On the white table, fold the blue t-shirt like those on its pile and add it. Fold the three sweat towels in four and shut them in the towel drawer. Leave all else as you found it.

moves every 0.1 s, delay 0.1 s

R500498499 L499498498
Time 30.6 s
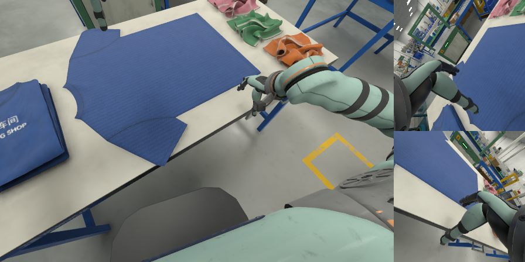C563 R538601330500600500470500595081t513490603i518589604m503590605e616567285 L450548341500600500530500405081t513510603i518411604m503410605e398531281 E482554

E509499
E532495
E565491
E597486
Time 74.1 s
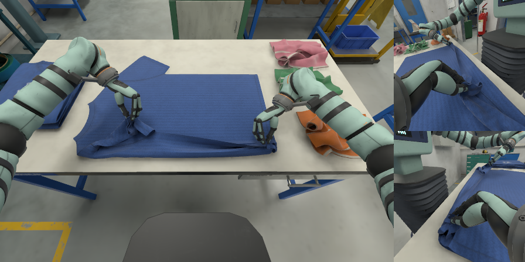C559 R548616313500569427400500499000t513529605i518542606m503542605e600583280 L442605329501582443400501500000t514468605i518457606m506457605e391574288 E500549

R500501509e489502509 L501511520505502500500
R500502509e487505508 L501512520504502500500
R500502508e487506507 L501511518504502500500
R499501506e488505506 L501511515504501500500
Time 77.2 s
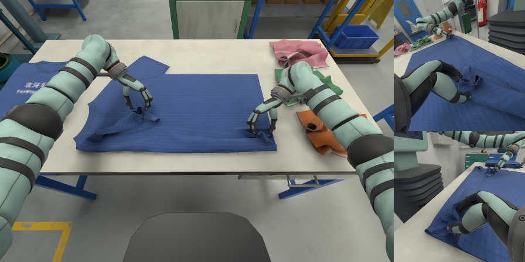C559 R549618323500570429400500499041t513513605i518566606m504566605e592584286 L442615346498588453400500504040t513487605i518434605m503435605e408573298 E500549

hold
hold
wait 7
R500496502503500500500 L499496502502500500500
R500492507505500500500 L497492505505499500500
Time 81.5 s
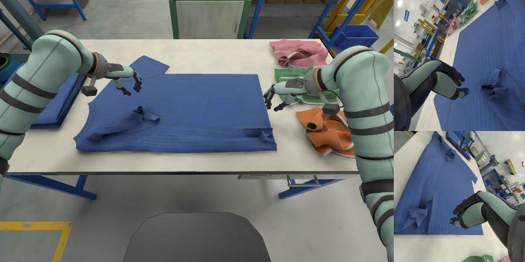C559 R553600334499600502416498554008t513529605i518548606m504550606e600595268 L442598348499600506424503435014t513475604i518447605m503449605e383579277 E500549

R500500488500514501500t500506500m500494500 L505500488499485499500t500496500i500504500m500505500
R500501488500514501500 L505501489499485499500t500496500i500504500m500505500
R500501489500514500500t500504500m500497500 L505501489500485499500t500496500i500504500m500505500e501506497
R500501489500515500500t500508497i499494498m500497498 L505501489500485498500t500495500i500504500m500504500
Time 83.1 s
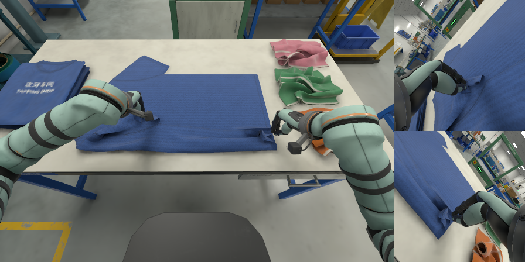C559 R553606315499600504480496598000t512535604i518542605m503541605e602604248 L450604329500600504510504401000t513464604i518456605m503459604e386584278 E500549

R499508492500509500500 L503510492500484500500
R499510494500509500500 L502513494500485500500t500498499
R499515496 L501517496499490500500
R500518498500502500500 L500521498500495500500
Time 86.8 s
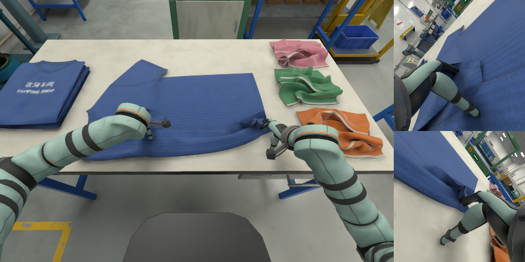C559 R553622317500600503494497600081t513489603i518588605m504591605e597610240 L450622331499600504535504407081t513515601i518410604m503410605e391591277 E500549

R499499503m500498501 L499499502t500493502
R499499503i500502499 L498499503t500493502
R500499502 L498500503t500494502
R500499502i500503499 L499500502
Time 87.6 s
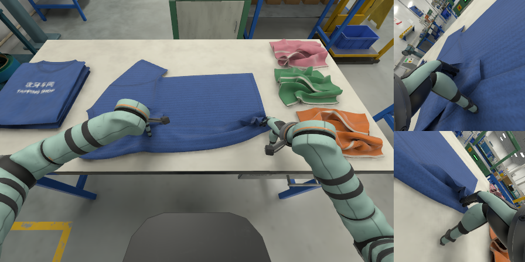C559 R553622320500600503494497600081t513489603i518590604m504589605e596610243 L449622334499600503535503406081t513510603i518411604m503411606e391590278 E500549

R500499503m500501500 L498500503500500501500m500499499
R500499503 L498500502t500497501
R500499502 L499500502
R499499502m499502500 L499500502
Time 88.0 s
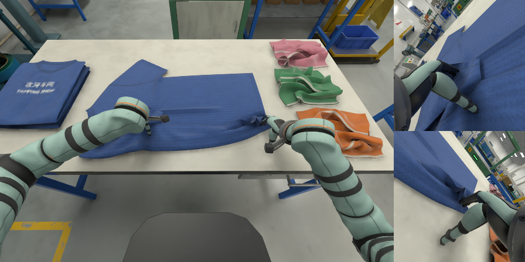C559 R553622321500600503494497600081t513489603i518587605m504588606e596610244 L449622335499600503535503406081t513510603i518411604m503410605e391590278 E500549

R499499503i500504499 L498500502
R500500503 L498500503
R500500502m500502499 L498500503
R500499502i500501500 L498500502
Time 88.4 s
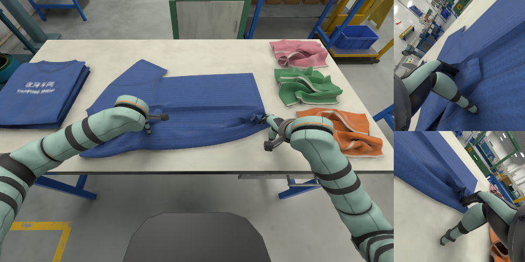C559 R553622323500600503494497600081t513489603i518590604m503590605e596610245 L448622336499600503535503406081t513511603i518411604m503410605e391589278 E500549

R500499503i500499500 L499500502
L499500502
R499499500 Lm500499501
Lt501496501
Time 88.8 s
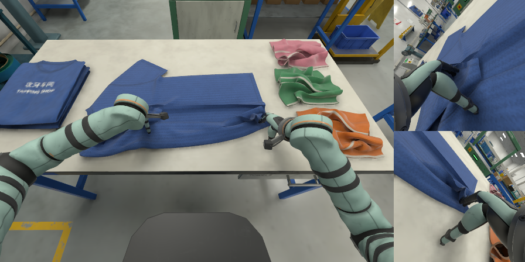C559 R552622324500600503494497600081t513489603i518587605m503590605e595610246 L448622337499600503535503406081t513511603i518411604m503410605e391589279 E500549

Ri500503499 Lm500500501
Rm500500501
Ri500504499
Rm500499501
hold
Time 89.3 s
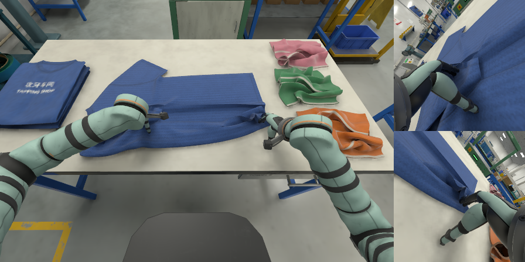C559 R552622324500600503494497600081t513489603i518589604m503591605e595610246 L448622337499600503535503406081t513510603i518411604m503410606e391589279 E500549

Ri500499500m500499500 Lm500500499
Rt500501501i500495502m500498500
R500499499498500500500t500507502i500490502m500492500 Lt500497501
R500499498497500500500t500512501i500485501m500487500
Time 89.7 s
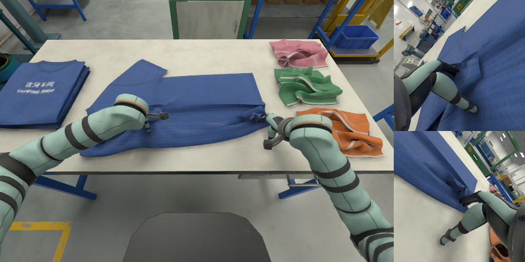C559 R552622324500600503494497600081t513490603i518588605m503590605e595610246 L448622337499600503535503406081t513510603i518411604m503410605e391589279 E500549

R500500497497500500500t500512501m500488500
R500500496t500511500i500490500m500488500
R500500495t500510499i500489500m500488500
R500501495t500510500i500488500m500488500 Lm500501500
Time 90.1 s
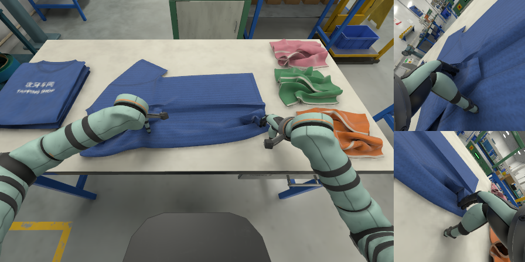C559 R553622322500600500494500600059t513504605i517574605m503576605e595610247 L448622337499600503535503406081t513510603i518411604m503410605e391589279 E500549

R500501496t500511500i500489500m500488500
R500501496t500512500i500488500m500488500
R500501496t500510500i500488500m500488500 Lt500497500m500500501
R500501496t500510500i500487500m500488500
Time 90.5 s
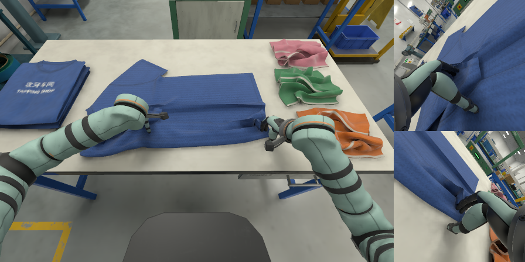C559 R553622321500600501494499600033t512516605i517562606m503562605e596610245 L448622337499600503535503406081t513510603i518411604m503411605e391589279 E500549

R500501496t500510500i500488500m500489500 Lt500496500
R500501496t500511500i500493500m500495500
R500501495t500504499i500495499m500495500 Lt500496501
R500501495t500505499 Lt500496501
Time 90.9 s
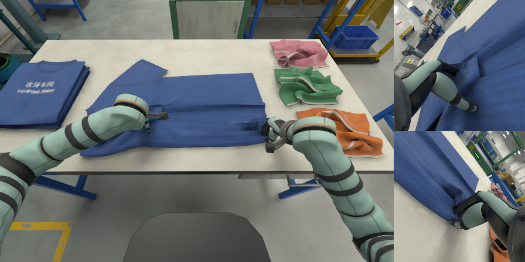C559 R553622320500600500495500600011t512527605i517551606m503551605e596610245 L448622337499600503535503406081t513508603i518411604m503410606e391589279 E500549

R500501496t501507498i500493498m500497499 Lt500495501
R500501496t502516495i500488496m500496498
R500501496t502521491i499484494m500494497 Lt500497501
R500500496t502516493i499488495 Lt500498500
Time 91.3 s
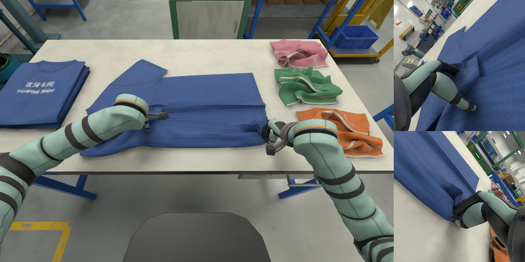C559 R553622318500600500495500600000t513533603i518546605m503547604e596610243 L448622337499600503535503406081t513507603i518411604m503410606e391589279 E500549

R500500496t502512495i499489496m500497499
R500500496t502510496i500491497m500499500 Lm500500499
R500500496t501508497i500492497
R500501496t501506498i499493498m500499500
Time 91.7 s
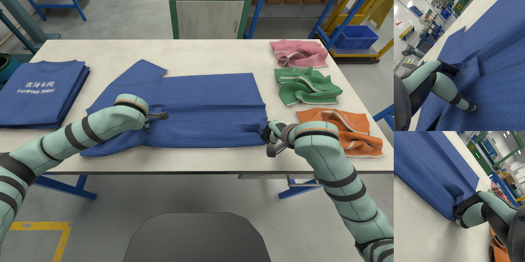C559 R553622317500600500495500600000t513534603i518546605m503546604e597610242 L448622337499600503535503406081t513507603i518411604m503410605e391589279 E500549

R501501496t500504499i499495498m500500501
R501500495t500502500i499496499
R500500495t500501500i500497499m500501501
R500501496t500501500 Lm500500501
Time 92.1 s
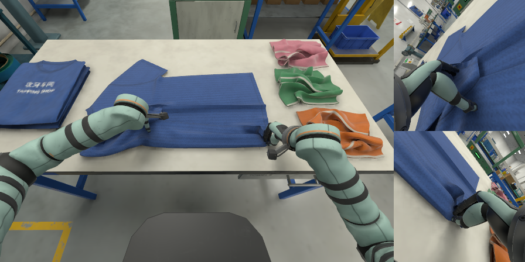C559 R553622315500600500495500600000t513533604i517545605m503546604e597610241 L448622337499600503535503406081t513507603i518411604m503410605e391589279 E500549

R500501496
R500500496t501500500i500498500
R500500496 Lm500501500
R500501496t500499500
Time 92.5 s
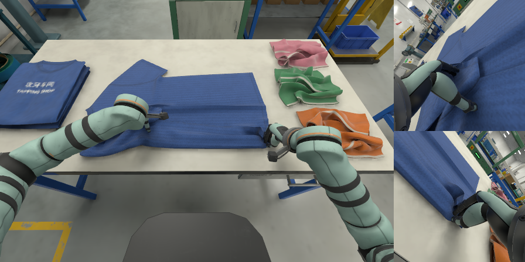C559 R553622314500600500495500600001t513532604i518545605m503546605e597610240 L448622337499600503535503406081t513507603i518411604m503410606e391589279 E500549

R500501496
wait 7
Lm500499500
hold
hold
hold
R500497499 L500495499
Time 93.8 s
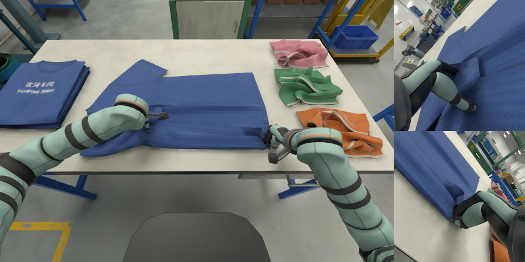C559 R553622313500600500495500600002t513531604i518545606m503546605e597610239 L448622337499600503535503406081t513507603i518411604m503410605e391589279 E500549

R500494499 L500492499
L500493500t500499501
L500496499t500503501
R500498499 Lt500504500
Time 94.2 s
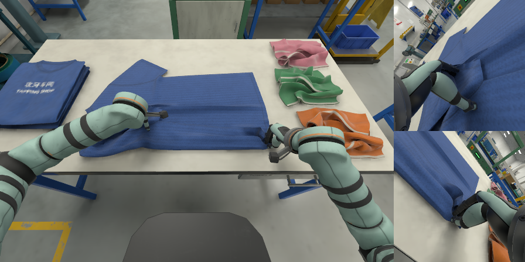C559 R553620313500600500495500600002t513531604i518544605m503546605e597610239 L448620337499600503535503407081t513505603i518411604m503410605e391588279 E500549

Lt500504500
Ri500500499
R500498499t500498500i500503500m500503500 L499497500
Rt500494501i500509501m500507501 L500494500
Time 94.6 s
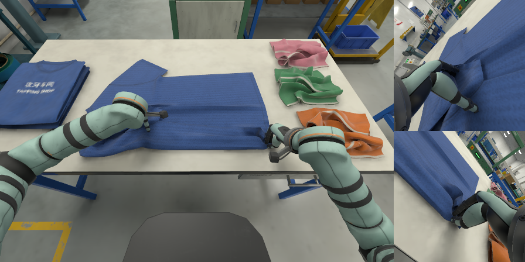C559 R553620313500600500494500600002t513531604i518544605m503546605e597610239 L448620337498600503535503406081t513510603i518411604m503410605e391588279 E500549

R500497499t500492500i500512500m500509500 L500493499
Rt500493500i500510500m500508500 L500493499
R500497499 L500493500
L500493500
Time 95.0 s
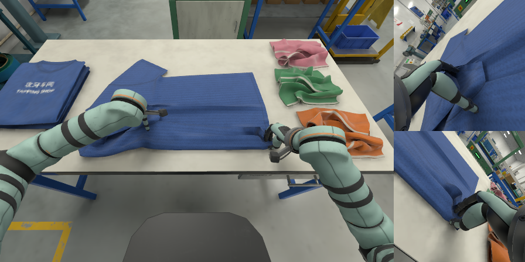C559 R553620313500600500494500600018t513524604i518554605m503555605e598610240 L448618337498600503535504406081t513510603i518411604m503410605e391588279 E500549

hold
hold
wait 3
L500498500
hold
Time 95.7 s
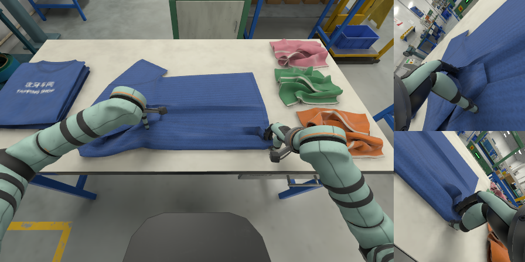C559 R553619313500600500494500600022t513522604i518557605m503557605e598610240 L448616338498600503535503406081t513510603i518411604m503410605e391587280 E500549

hold
hold
R500490501t500497500i500503500m500503500 L499492502500502500500t500493501i500503501m500503500
R500482502500499500500t500494500i500506500m500505500 L497484505500503500500t500488501i500508501m500509500
R499476504500498500500i500505500 L496478508500505500500t499485501i500512501m500512500
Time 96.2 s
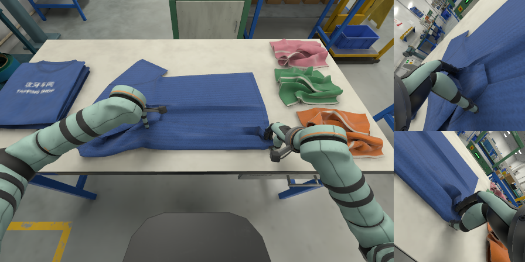C559 R553618313500600500494500600023t513522604i518557605m503557605e598609241 L448615338498600503534504406081t513509604i518411604m503410605e391586280 E500549

R499473506500497500500 L494475511500507500500t499487500i500512500m500512500
R500477509e502491523 L491476513500510500500t500488500i500511500m500512500
R501483512500498500500e499493520 L490480514499513499500t500488500i500511500m500512500
R502487513500498500500 L488482515499514499500t500492500i500512500m500512500
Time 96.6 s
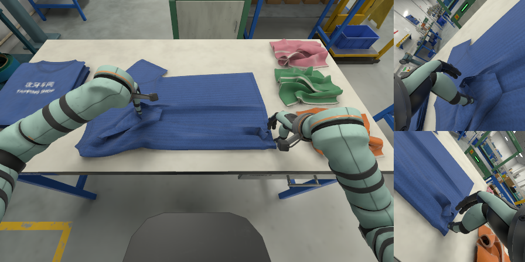C559 R553607317500600500491500600033t513517604i518562605m503562605e599605253 L444604344499600503521503402052t513491605i517427605m504426605e387579282 E500549

R503489515500498500500 L485483515500514500500t500495500i500501500m500501500
R504490517500498500500 L484485515500515500500t501486497i500506499m500502499
R504490518501498500500 L483486515500515500500t500499500i500503500m500504500
R506491520501498500500 L481487515500515500500t500495499i500507499m500505499
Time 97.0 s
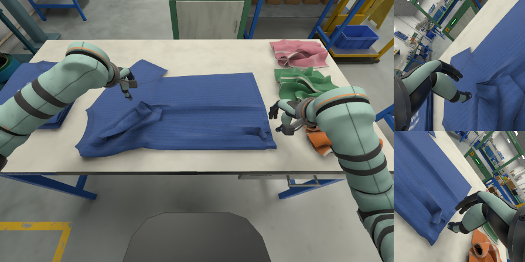C559 R554604324500600499488501599033t513517604i518562605m503562605e600602258 L439599351500600502501502400038t513483604i517434605m503432605e383575281 E500549

R507493522e495497515 L479489516500514500500t500505501i500501500m500501500
R507494524500499500500e493498515 L477491516500514500500t500501500i500501500m500501500
R508495525500498500500e493496515 L476492516500515500500t500504501i500499501m500501501
R509496524501498500500e494496513 L476494514500513500500
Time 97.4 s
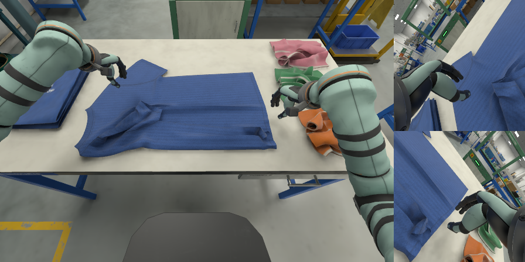C559 R557601334500600499486501599033t513517604i518562605m503562605e598600264 L430594358500600501479501402032t513481604i517438605m504436605e380571279 E500549

R508497522e494497512 L478496512500511500500
R506497518501499500500e494497511 L483496509500509500500
R505498513 L488497506500507501500
R503498506 L493498503
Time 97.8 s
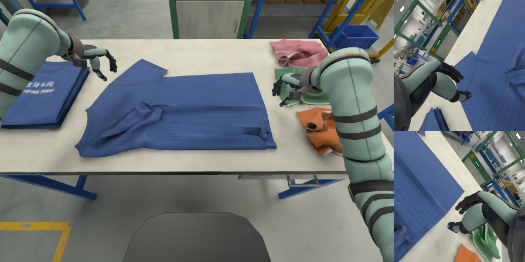C559 R561600344500600499483501599033t513517604i518562605m503562605e596598270 L420593364501600500462500408034t513484605i517438606m504437606e380570279 E500549

L498498500500501500500
hold
hold
hold
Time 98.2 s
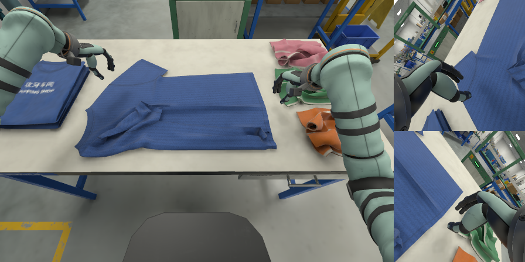C559 R561600346500600500483500599033t513517604i518562605m503562605e596598270 L418592365500600500458500409034t513484605i517438606m504437606e380570280 E500549

Re514487500
Re529473499
Re531466499
R500498499500499500500e528464499
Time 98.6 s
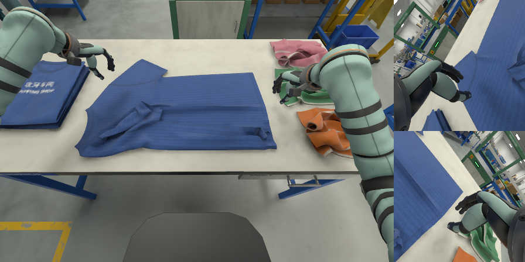C559 R561600346500600500483500599033t513517604i518562605m503562605e602592270 L418592365500600500458500409034t513484605i517438606m504437606e380570279 E500549

Re524462500
Re519466500
R501498499
hold
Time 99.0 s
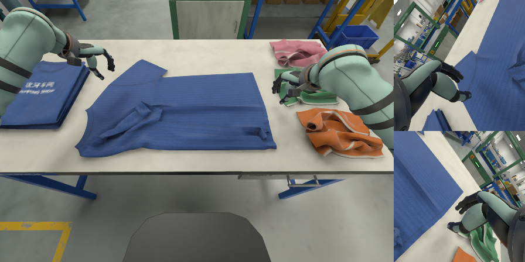C559 R561600346501600500482500598033t513517604i518562605m503562605e613576270 L418593365500600500459500409034t513484605i517438606m504437606e380570280 E500549

hold
B501500500
B508500500
R500499499 B521501501
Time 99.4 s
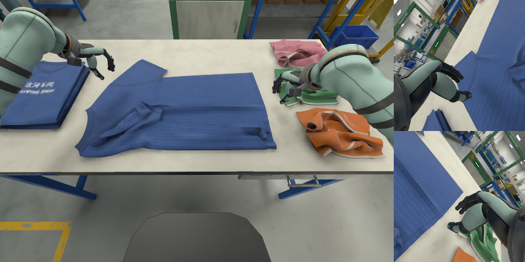C559 R561600346501600500482500598033t513517604i518562605m503562605e614575270 L418593365500600500459500409034t513484605i517438606m504437606e380570280 E500549

B534502501
B541502501
B540502502
B532501502
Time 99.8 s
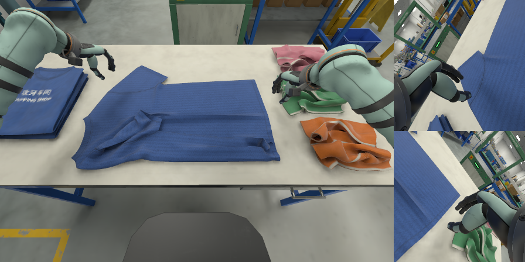C558 R561600347501600500482501598033t513517604i518562605m503562605e613575270 L418593366500600500458500409034t513484605i517438606m504437606e381570281 E500549

B518501501
hold
hold
hold
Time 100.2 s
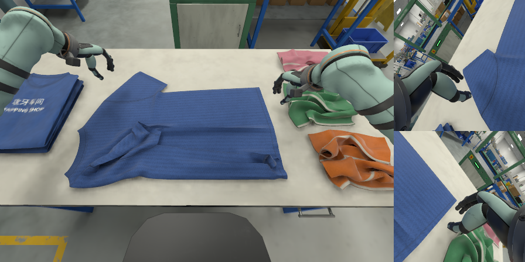C559 R561600344500600499482501598033t513517604i518562605m503562605e614574267 L418593363500600500458500409034t513484605i517438606m504437606e379569277 E500549

hold
hold
hold
hold
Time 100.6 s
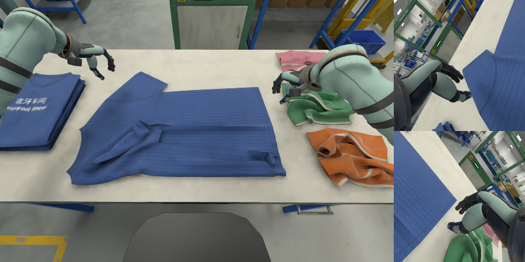C559 R561600346500600499482501598033t513517604i518562605m503562605e613575269 L418593365500600500459500409034t513484605i517438606m504437606e380570280 E500549

hold
hold
R500499500i500499500 L501499500t500499500i500501500m500502500
R499501505t500503500i500498500m500499500 L503503506501498500500
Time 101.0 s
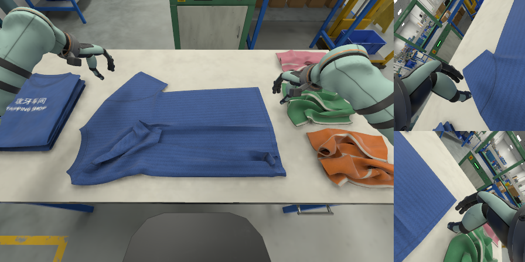C559 R561600346501600500482500598033t513517604i518562605m503562605e614575270 L418592365500600500459500409034t513484605i517438606m504437606e380570280 E500549

R498502510t500508499i500495499m500498500 L506506512501496500500
R498504515500501500500t500502500i500499500m500499500 L509510518502494499500
R498507520t500499500i500501500 L512514523503492499500
R496509523501501500500 L514517526504491500500
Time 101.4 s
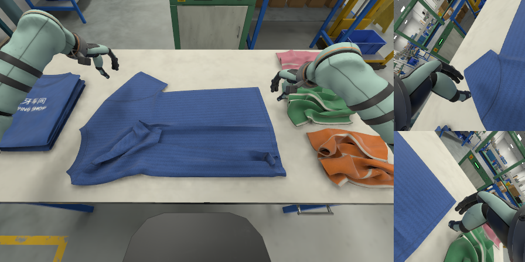C559 R561602350501600499483501599026t513521604i518559605m503561605e611576272 L421596370501600501464502407031t513483605i517439606m504439606e384572283 E500549

R496511524501502500500 L514518527505490500500
R496512523 L513519527505489499500
R495512522501502500500 L513520525504489499500
R495513521501502500500 L513519523501488500500
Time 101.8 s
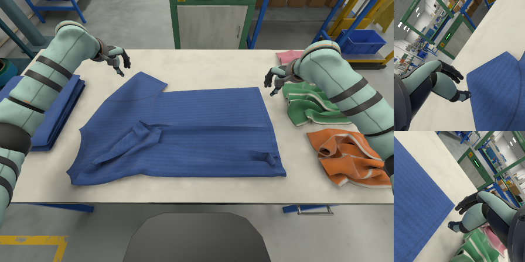C559 R559607361500600499485501599030t513518604i518561605m503561605e604579279 L426604383502600507478507403031t513483605i517439606m504439606e394576289 E500549

R496515519501503500500 L511519522498488500500
R496514516501503500500 L510518520497489500500
R496513514501503500500 L508516516496489501500
R496510510 L506512511497491501500
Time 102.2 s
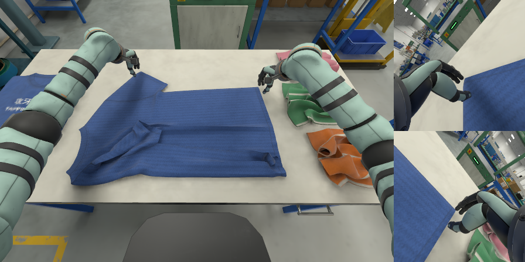C559 R557614370500600499489501599030t513518604i518561605m503561605e597582284 L431614393501600504495504400031t513483605i517439606m504439606e408575297 E500549

R498507506501501500500 L504507507498494501500
R499503502501501500500 L502503502
hold
hold
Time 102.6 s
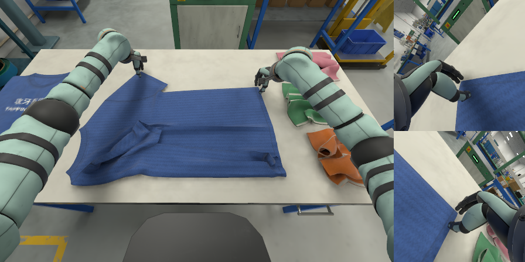C559 R556618374500600500491500600030t513518604i518561605m503561605e593583285 L433618397500600500505500400031t513483605i517439606m504439606e417572301 E500549

hold
hold
hold
L500498497
hold
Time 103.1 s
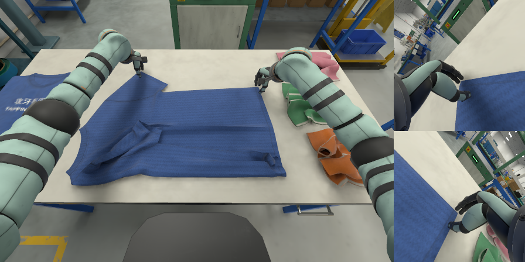C559 R556618374500600500491500600030t513518604i518561605m503561605e594584285 L433618397500600500505500400031t513483605i517439606m504439606e417573301 E500549

L499498497
hold
L500498498
hold
R499499499 L500499498
R499502499 L498502498
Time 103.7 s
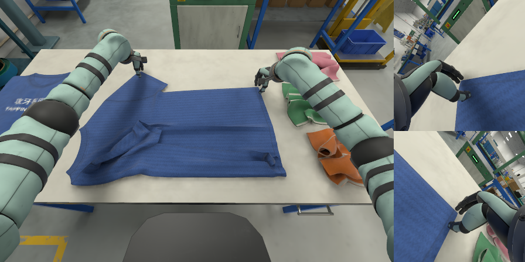C559 R556618374500600500491500600030t513518604i518561605m503561605e594584285 L433618397500600500505500400031t513483605i517439606m504439606e416573301 E500549

R500504499 L497505498
R500505499501500500500 L497505498501499500500
R500505498 L498504498
R500505498501500500500 L498504499
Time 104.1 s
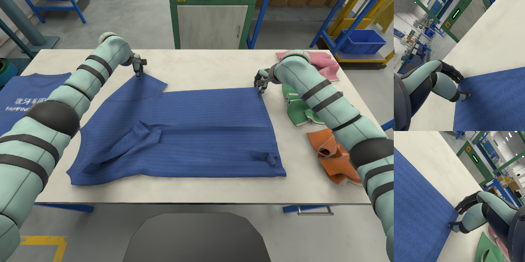C559 R556620374500600501491500600030t513518604i518561605m503561605e593585285 L432621397500600501505501400031t513483605i517439606m504439606e416574301 E500549

R500503499 L498503498
hold
hold
L499500499m500499500
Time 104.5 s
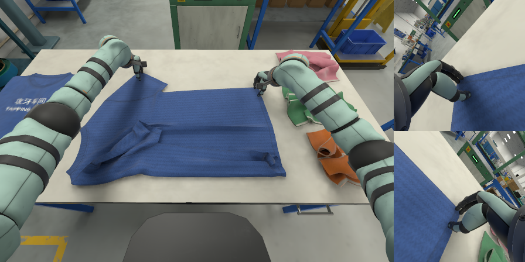C559 R556622374500600501491499600030t513518604i518561605m503561605e593585285 L432622397500600501506501400031t513483605i517439606m504439606e416574301 E500549

Li500500499
Rt500499501m501501501
Rt500504500i500495500m500496500 Lt500494500i500506500m500505500
L499500500i500504501
